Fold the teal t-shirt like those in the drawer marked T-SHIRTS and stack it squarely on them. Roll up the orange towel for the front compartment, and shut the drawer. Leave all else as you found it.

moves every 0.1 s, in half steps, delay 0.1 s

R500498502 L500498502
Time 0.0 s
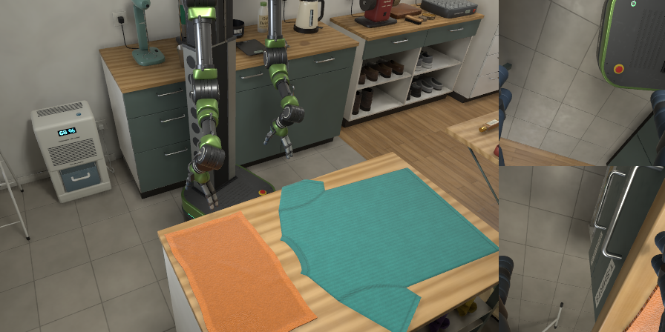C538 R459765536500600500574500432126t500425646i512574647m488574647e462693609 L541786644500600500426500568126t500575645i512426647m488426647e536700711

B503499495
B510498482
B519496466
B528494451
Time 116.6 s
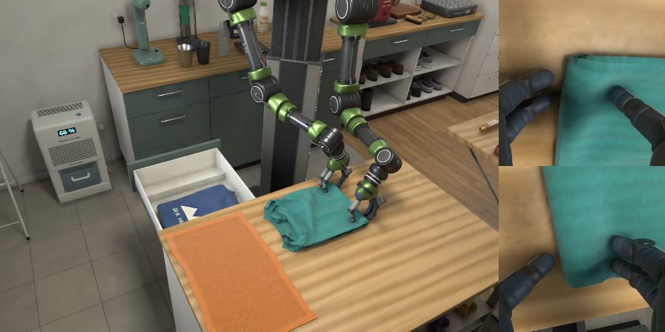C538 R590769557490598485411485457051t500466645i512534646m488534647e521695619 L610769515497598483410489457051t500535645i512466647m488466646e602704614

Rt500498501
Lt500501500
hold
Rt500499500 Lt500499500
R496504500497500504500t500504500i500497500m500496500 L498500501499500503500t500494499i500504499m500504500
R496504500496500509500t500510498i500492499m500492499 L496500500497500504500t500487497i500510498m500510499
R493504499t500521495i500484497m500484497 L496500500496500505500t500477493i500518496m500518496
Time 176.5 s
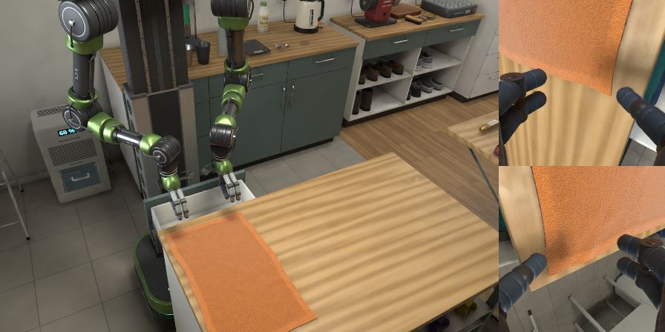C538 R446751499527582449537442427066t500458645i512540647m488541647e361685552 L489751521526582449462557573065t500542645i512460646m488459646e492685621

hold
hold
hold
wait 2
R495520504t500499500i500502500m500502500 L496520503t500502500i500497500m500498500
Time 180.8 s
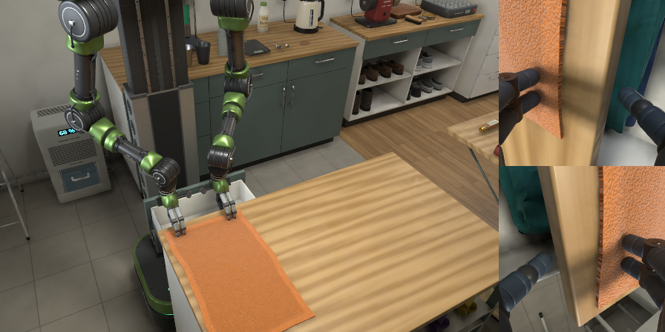C538 R441776503524584452538446425065t500462645i512544647m488544647e363686551 L485776524524584452462553575071t500543646i512454646m488454646e493687616

Ri500495500m500495500 L498498508m500505500
R495498506t500504500i500495500m500495500 L496498507t500495500i500505500m500505500
R495498506i500495500m500495500 L497498505i500505500m500505500
R496498507t500504500i500495500m500495500 L497496505t500496500i500505500m500505500
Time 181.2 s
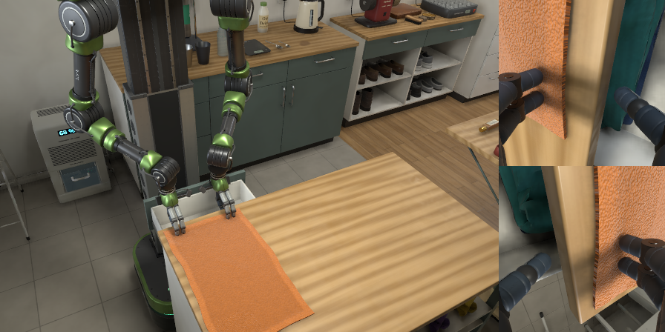C538 R440775504524584452538446425061t500463645i512542646m488541646e362686551 L484776525524585452462553576064t500539646i512457646m488457646e493687617

R497498505i500495500m500495500 L497496505t500497500i500505500m500505500
R497498505t500504500i500490500m500495500 L497496505i500502500m500502500
R497498505i500500501m500495500 L497498505t500489498i500508500m500508500
R497498505t500501500i500499500m500497500 L497498505t500497500i500503500m500503500
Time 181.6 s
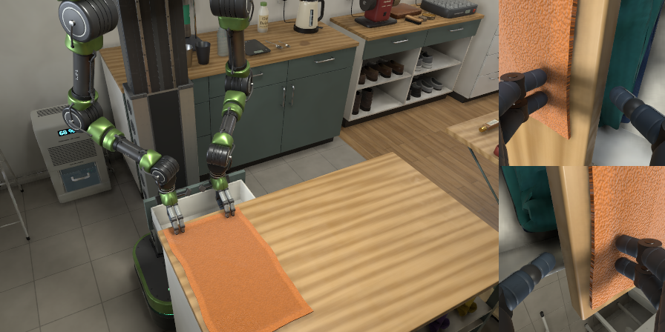C538 R440775504524585452538447424054t500467645i512538647m488538647e361686551 L484775526524585452462553576057t500535646i512460646m488460646e494686618

R496498507t500510498i500492499m500492499 L497496505t500497500i500510500m500510500
R497496505t500503500i500496499m500497500 L496496507t500493498i500507499m500507499
R497496505t500503501i500489500m500490500 L496496507t500498500i500503500m500503500
R497496505t500503500i500496500m500496500 L496498507t500497501i500505500m500505500
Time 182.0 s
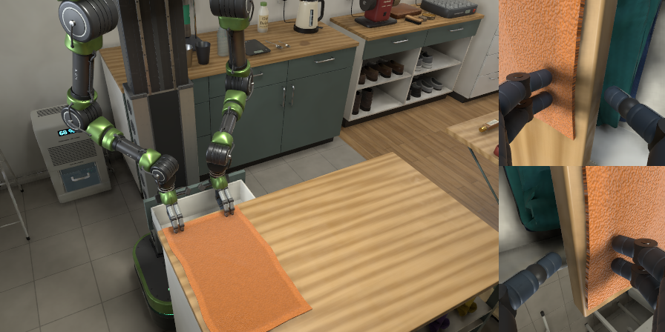C538 R440774505524585452538447424044t500473644i512535646m488534646e360685551 L483775527524585452462553576045t500528645i512466646m488466647e495686618

R497496505t500515496i500488498m500488498 L497498505
R497498505t500504500i500495500m500495500 L497496505t500499500i500508500m500508500
R497498505i500495500m500495500 L497496505t500490497i500508499m500508499
R497498505t500497502i500496500m500496500 L497496505t500496500i500503500m500503500
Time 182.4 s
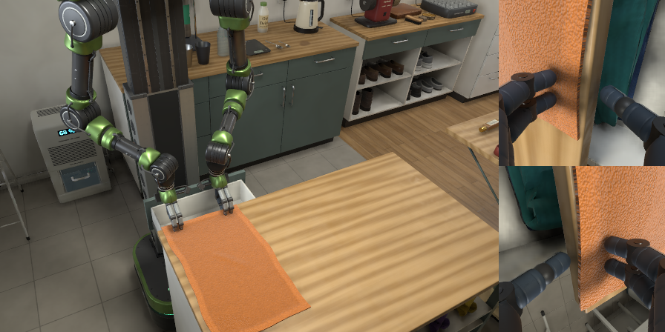C538 R439774506524585452538447424029t500482643i512528646m488528646e359685551 L483774528524585452462553576039t500526646i512469647m488469647e495686619

R497496505i500495500m500495500 L497498505i500505500m500505500
R497496505t500503500i500495500m500495500 L497496505t500499501i500509500m500505500
R496496507i500495500m500495500 L497496505i500505500
Rt500504500i500495500m500495500 L496496507t500496500i500505500m500506500
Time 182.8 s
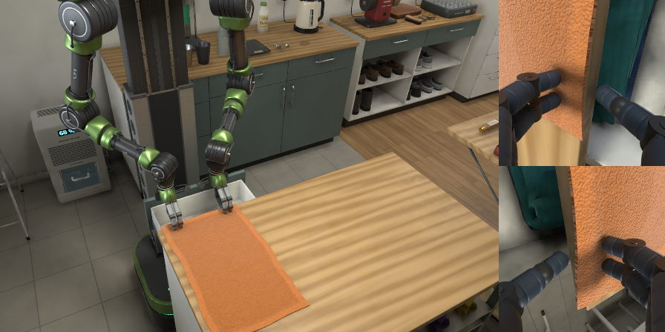C538 R439773507524585452538447424029t500479645i512526647m488525647e358685551 L483773529524585452462553576030t500521645i512474647m488474647e496685620

R497496505i500494500m500495500 L496496507i500506500m500505500
R497496505t500504501i500494500m500494500 L497496505t500496501m500506500
R497496505t500503500i500494499m500494499 L497496505t500497500i500506499m500506499
R497494505t500505500i500494499m500494499 L497494505t500495500i500507499m500506499
